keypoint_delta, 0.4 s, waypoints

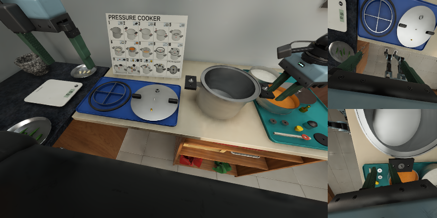R 387 268 269, 0 100 1, -3 -1 100, 33. L -247 153 268, 0 100 0, 98 0 -18, 110. Base. Camera 423, 0 80 60, 100 0 0

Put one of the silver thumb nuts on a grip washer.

R579601468500499501499499501 L501500500499500499499500499 B500500500
